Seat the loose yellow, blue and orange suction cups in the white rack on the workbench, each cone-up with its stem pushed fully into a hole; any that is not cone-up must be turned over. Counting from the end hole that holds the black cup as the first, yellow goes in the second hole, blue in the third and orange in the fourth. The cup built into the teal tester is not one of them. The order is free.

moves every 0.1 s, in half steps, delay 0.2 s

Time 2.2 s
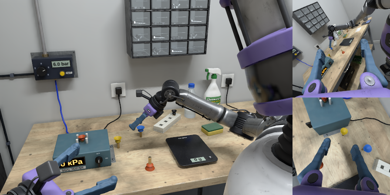C521 R482621479440578519539507592060e587611456 L473577355560507580576528441100e459630258

R441538524498518477500
R454530520499514482500
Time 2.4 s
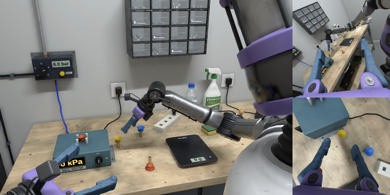C521 R476624481447582521545505589060e581611456 L473576355560507580576528441100e459630258

R465522514500510488500
R481512507501506494500
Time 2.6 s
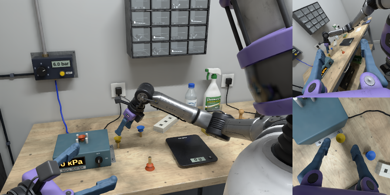C521 R469629484457587524551502586060e566609454 L473577355560507580576528441100e459630258

hold
hold
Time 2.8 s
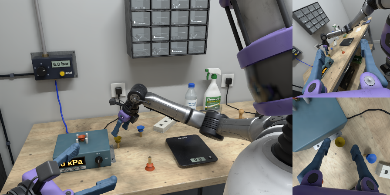C521 R467631485460588525553500585060e563608453 L473577355560507580576528441100e459630258

R495516503500500500496
R491532505500500500492
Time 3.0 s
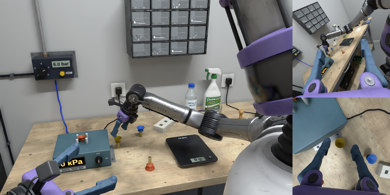C521 R466631485460588525553500585060e562608453 L473576355560507580576528441100e459630258

R489542504
R489542504500500500496
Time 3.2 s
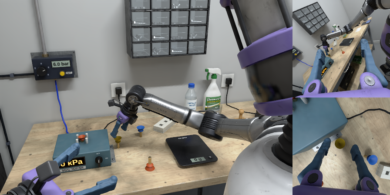C521 R466634486460588525553500585052e561609452 L473577355560507580576528441100e459630258

R491536505
R493526503
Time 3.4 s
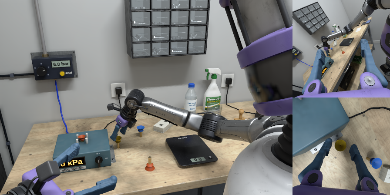C521 R464639486461588525553500585048e561610451 L473577355560507580576528441100e459630258

R498514502
hold
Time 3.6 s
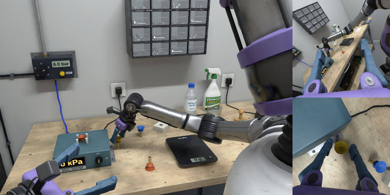C521 R464642487461588525554500584048e560611451 L473576355560507580576528441100e459630258

R500500500
R500500500500500500473
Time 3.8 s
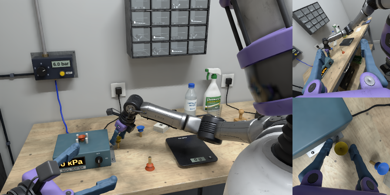C521 R464642487460588525553500585048e560611451 L473576355560507580576528441100e459630258

hold
hold
hold
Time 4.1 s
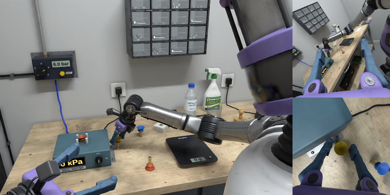C521 R464643487461588525553500585048e560611451 L473576355560507580576528441100e459630258

hold
hold
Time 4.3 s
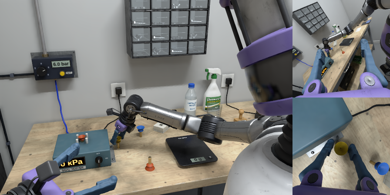C521 R464643487461588525553500585029e560611451 L473576355560507580576528441100e459630258

R500498500
R500486500
R498470500
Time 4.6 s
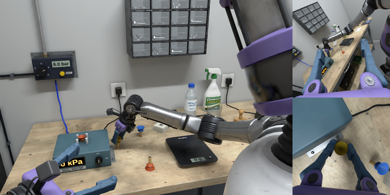C521 R464643487461588525553500585029e560611451 L473576355560507580576528441100e459630258

R500462500
R500464500
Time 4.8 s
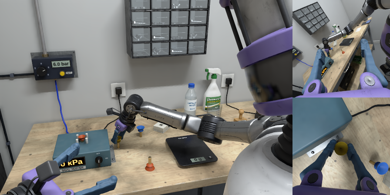C521 R464641487461588525553500585029e560610451 L473576355560507580576528441100e459630258

R500480500
hold
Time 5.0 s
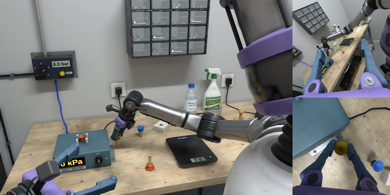C521 R463637487460588525553500585029e560609452 L473576355560507580576528441100e459630258

hold
R507482507500508500500
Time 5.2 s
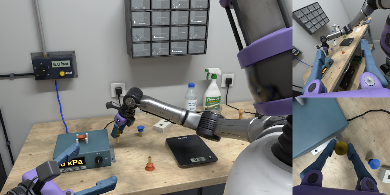C521 R463635487461588525553500585029e559608452 L473576355560507580576528441100e459630258

R517462517500516500500
R530452528500522500500
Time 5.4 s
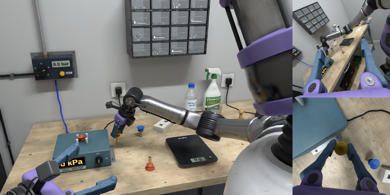C521 R464634487461588525554500584029e559608452 L473577355560507580576528441100e459630258

R540454538500528500500
R554466552500532500500e520488512
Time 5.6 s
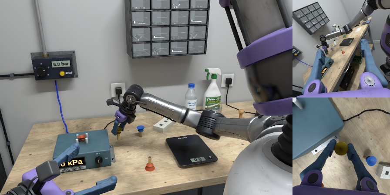C521 R466629489463588528560500580029e560605453 L473576355560507580576528441100e459630258

R566482564500534498500e527494511
R571492569500536498500e530494511
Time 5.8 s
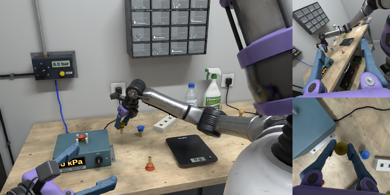C521 R471624494466588532569500573029e562604455 L473576355560507580576528441100e459630258

R573496570500536498500e533496510
R573498570500536500500e530492511
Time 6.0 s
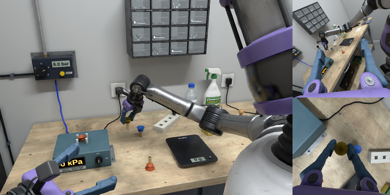C521 R479623501471588536578500563029e566603456 L473576355560507580576528441100e459630258

R573498570500536500500e529490511
R573496570502536498500
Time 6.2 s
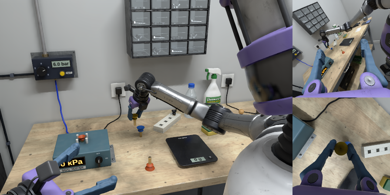C521 R485623507475589539584499554029e567603457 L473576355560507580576528441100e459630258

R573496568502536498500
R573496568500536500500
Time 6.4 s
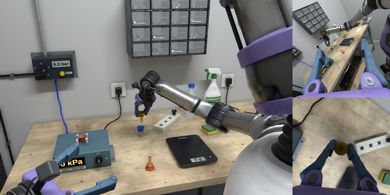C521 R493623515481589542591500542029e571602458 L473577355560507580576528441100e459630258

R573498568500536500500
R571498567500536498500e510468510
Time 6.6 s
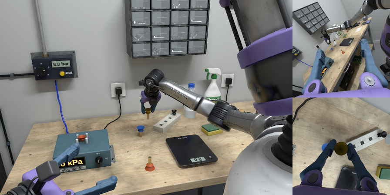C521 R501622523487588545596499529029e573600459 L473576355560507580576528441100e459630258

R571498567502536498500
R571504567502532500500
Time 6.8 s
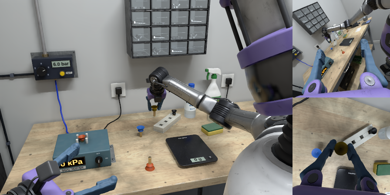C521 R509622530493589546599500516029e574598460 L473576355560507580576528441100e459630258

R567516560500524500500e503476507
R549532545500514498500
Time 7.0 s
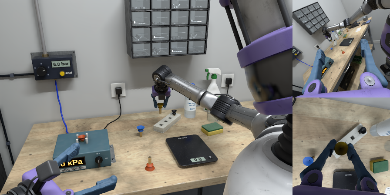C521 R517622538500589547600499502029e575594461 L473576355560507580576528441100e459630258

R531544530502506498500
R513546517502502500500
